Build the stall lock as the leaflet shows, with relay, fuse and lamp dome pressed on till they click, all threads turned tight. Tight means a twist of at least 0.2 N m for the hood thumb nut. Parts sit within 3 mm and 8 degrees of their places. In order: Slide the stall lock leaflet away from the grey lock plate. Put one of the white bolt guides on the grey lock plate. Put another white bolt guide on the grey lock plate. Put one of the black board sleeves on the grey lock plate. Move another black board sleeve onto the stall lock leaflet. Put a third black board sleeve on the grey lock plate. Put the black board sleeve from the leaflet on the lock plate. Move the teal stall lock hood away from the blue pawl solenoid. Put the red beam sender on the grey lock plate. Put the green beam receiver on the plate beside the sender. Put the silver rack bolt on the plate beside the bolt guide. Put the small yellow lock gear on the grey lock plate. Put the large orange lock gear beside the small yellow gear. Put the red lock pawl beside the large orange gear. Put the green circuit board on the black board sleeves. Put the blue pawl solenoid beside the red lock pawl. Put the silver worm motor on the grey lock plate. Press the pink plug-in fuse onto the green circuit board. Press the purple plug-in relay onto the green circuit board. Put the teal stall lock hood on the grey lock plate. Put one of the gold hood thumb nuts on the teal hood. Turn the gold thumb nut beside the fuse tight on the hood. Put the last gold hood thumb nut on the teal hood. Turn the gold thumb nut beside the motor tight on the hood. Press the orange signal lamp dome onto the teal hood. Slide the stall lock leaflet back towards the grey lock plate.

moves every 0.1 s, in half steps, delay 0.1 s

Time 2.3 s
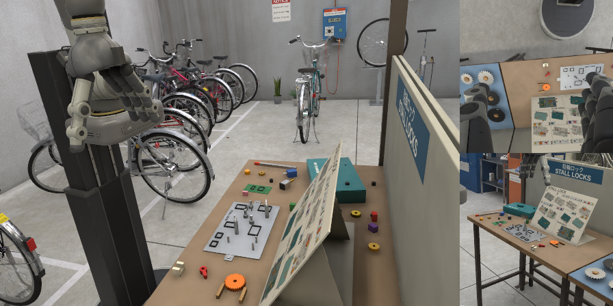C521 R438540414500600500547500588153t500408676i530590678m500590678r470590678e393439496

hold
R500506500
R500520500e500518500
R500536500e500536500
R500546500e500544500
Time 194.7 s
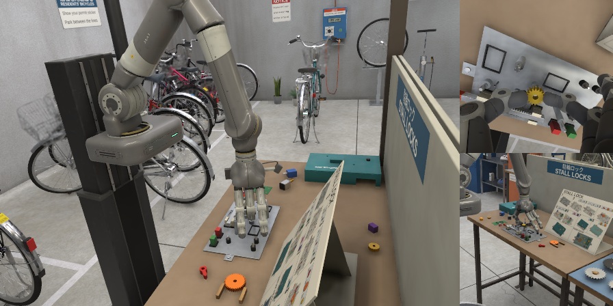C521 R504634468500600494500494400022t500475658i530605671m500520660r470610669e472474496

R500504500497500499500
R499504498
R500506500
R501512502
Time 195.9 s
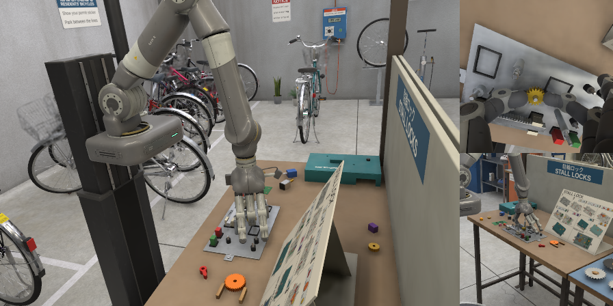C521 R504639468501600491500491400022t500475657i530605671m500520660r470610669e476478497

Rt500501500m500499500r500501499
Rt500499500m500501500r500501500
Rt500498500m500502500
Rt500496500m500503500r500499501
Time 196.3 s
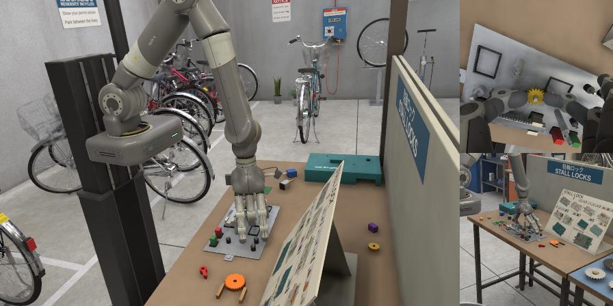C521 R504639468501600491500491400023t500475658i530605671m500521660r470611668e476478497

Rt500495500m500504500r500499501
Rt500489501i500510494m500513501r500507495
Rt500490502i500513491m500512502
Ri500514490r500506495
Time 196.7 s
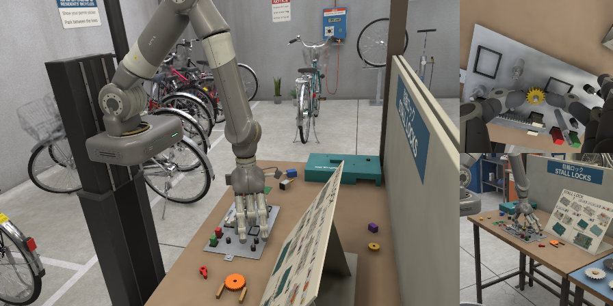C521 R504639468501600491500491400034t500470658i530607670m500526661r470611668e476478497

Ri500511492r500505496
Ri500508494r500505496
Rm500501500r500507495
R500498500
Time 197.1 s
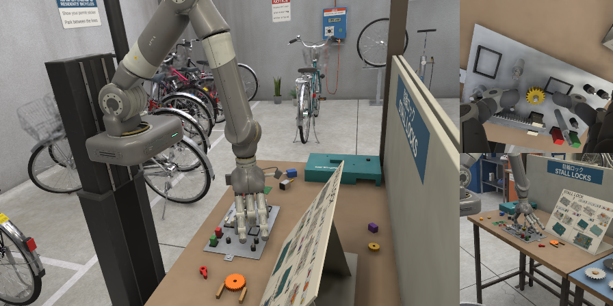C521 R504639468501600491500491400050t500462660i530623659m500535662r470616665e476478497

R500490500r500506495
R500482500r500506495
R498468497i500500499
R496460486499502498500
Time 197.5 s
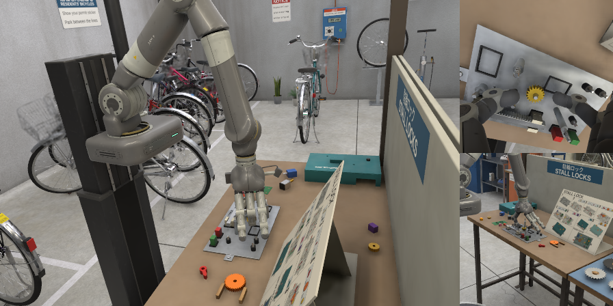C521 R504637468501600491500491400051t500462660i530624657m500536662r470622660e474476497

R488470453501508494500i500501499
R481486415503512491500i500505496
R476496389504516488500i500505496
R472500383503518486500i500503497e463506417
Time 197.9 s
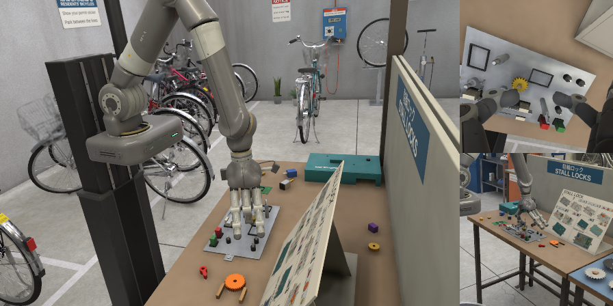C521 R502631458504600492495492400051t500462660i530622659m500536662r470625657e467472491

R472500387500518486500
R473498389499516487500
R471500385500516486500i500503497
R471502385500518486500
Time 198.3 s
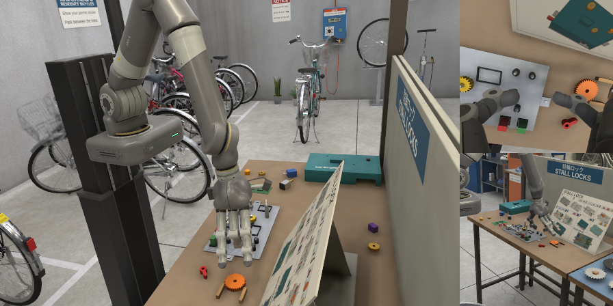C521 R497631436512599492483494402051t500462660i530623659m500536662r470625657e458474473

R476504396500516488500
R481512415498512489500
R487526447497508492500
R493538478
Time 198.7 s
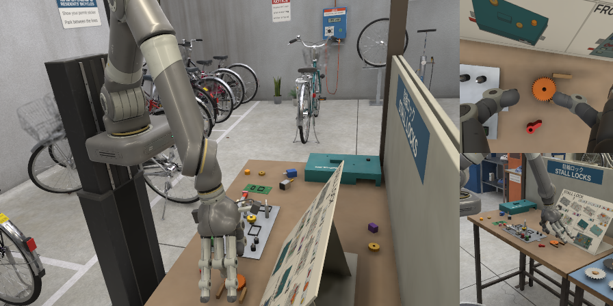C521 R491632410521597490470497405051t500462660i530622659m500536662r470625657e448479457

R500528500
R502510503500502500500
hold
hold
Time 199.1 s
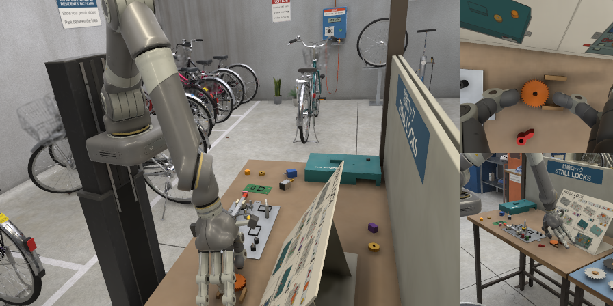C521 R490637407522597490468497405051t500462660i530623659m500536662r470625657e447483452

R500512500
R499522503
R498526501
R500524500
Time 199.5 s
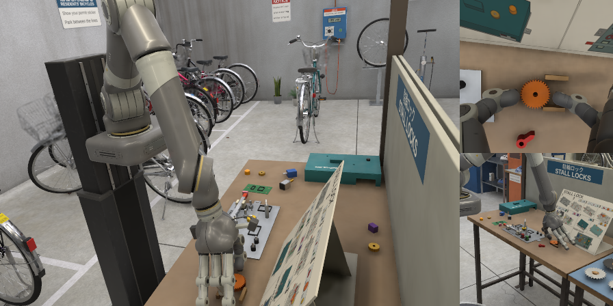C521 R490640407522597490468497405051t500462660i530623659m500536662r470625657e447485450

R500514500
hold
hold
Rt500505499i500502498m500495498
hold
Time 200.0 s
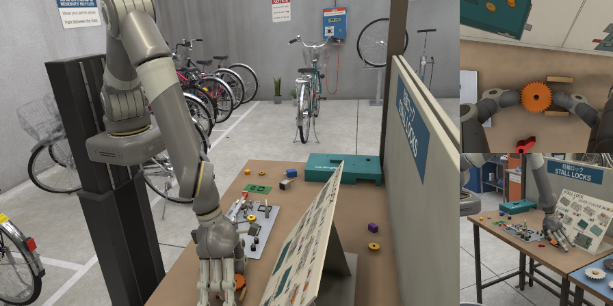C521 R490643408522597490468498405050t500463659i530623659m500536662r470625657e447487448

hold
Rt500498501m500501500
Rt500499501i500501499m500498499r500498502
Rt500500501i500497502m500497499r500494505
R498500501t500502500i500494505m500495498r500491508
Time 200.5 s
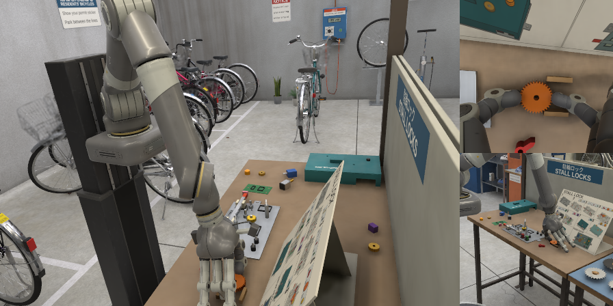C521 R490643407522597490468497405045t500465658i530621660m500533661r470624657e447487448

R498498501t500503499i500494505r500491507
R499486506i500497503
R500466514502504503500i500497502r500492506
R493446533502498506500t500505499m500495499r500492506
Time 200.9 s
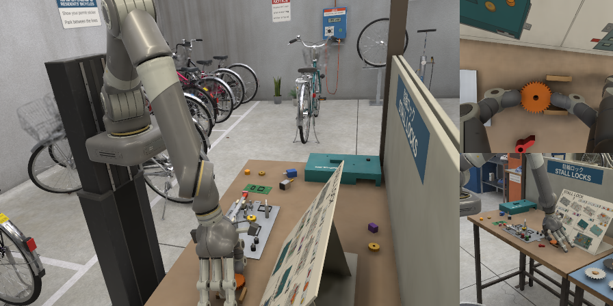C521 R490642407522597489468497405044t500465658i530614666m500532660r470619662e447486449

R484434560503484508500i500496502r500492505
R481434581504472502500i500496502r500494504
R484444594503464493500i500496503m500494498
R503458600501480490500i500494503r500496502
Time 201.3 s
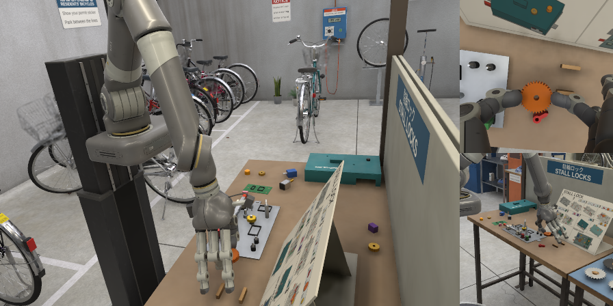C521 R487629420519598493477497403043t500467658i530608669m500532661r470607670e445474462

R530470602501512490500
R541480593500530493500i500499500
R530490571499530498500i500497501r500497502
R518494553500526500500
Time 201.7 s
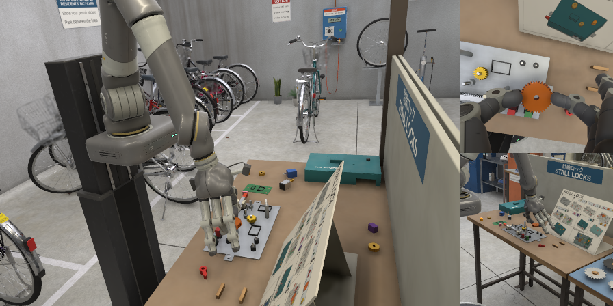C521 R492621441526596491475498403042t500467658i530603672m500532660r470603672e440465472

R514496548500524500500
R514496548500522500500
R513500549501520502500
R508506549500518504500
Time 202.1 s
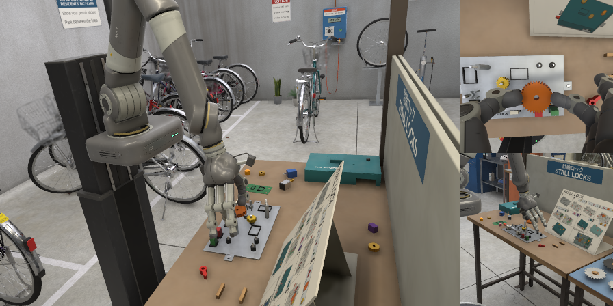C521 R495620453524596486457498410042t500467658i530601673m500532660r470601674e447463484

R508508549500518504500
R508508549499518503500
R509514554499518503500
R515530567502520503500
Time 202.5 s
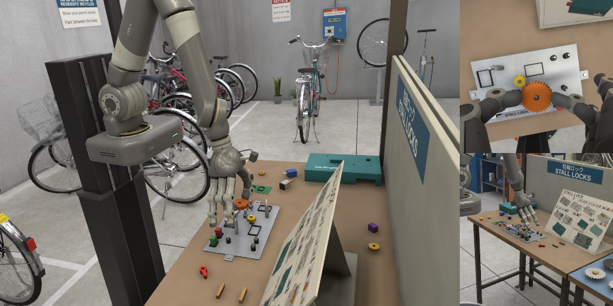C521 R497622463519597483444497417042t500467658i530601673m500532660r470601674e455463498

R518546569503520501500e556528538
R512550545500520500500
R506546524499520498500
R504524509
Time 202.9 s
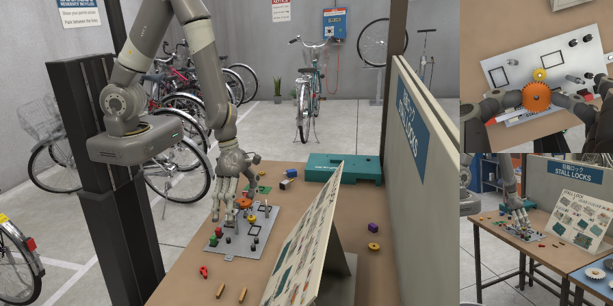C521 R499630475515597482433497426042t500467658i530601673m500532660r470601674e466468506

hold
R497498499
hold
Ri500504498r500504498
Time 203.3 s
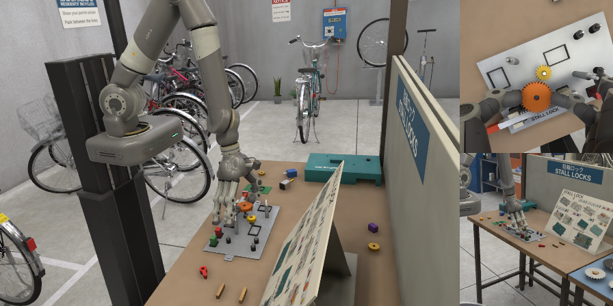C521 R500633477515597480429497429042t500467658i530601673m500532660r470601674e469471507

hold
Ri500504498r500504498
R500500500500502500500i500504498r500504498
Ri500504498r500504497
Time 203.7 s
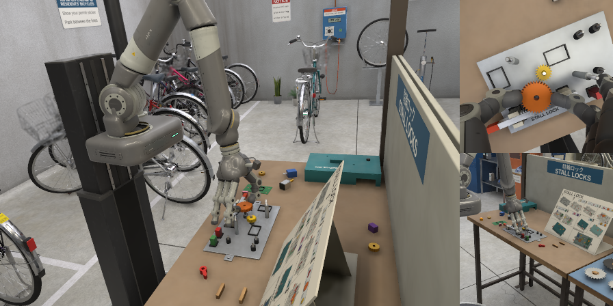C521 R500633477515597480429497429042t500467658i530604671m500532660r470605672e469471506

Ri500504498
Ri500504497r500501499
Ri500504497r500502499
hold
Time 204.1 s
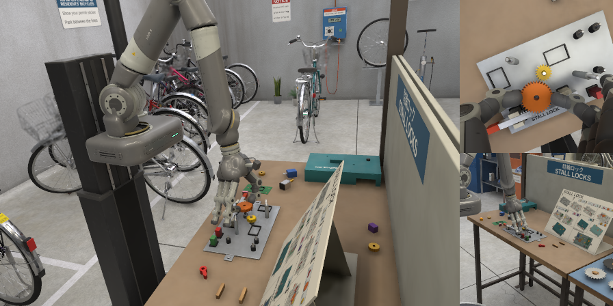C521 R500633477515597480429497430042t500467658i530609669m500532660r470604673e469471507

hold
R502504499502500499500
R503508501
R502506499
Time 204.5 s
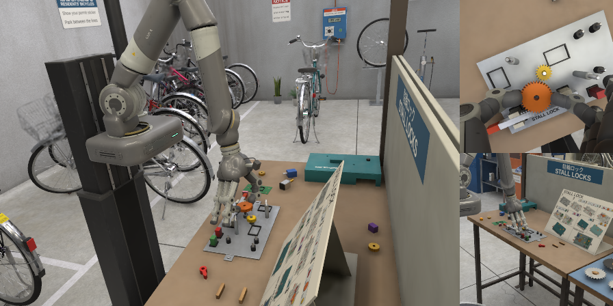C521 R500633477515597481429497430042t500467658i530611667m500532660r470607671e469471506

R501504502
R500504500
R500508500
R500510500
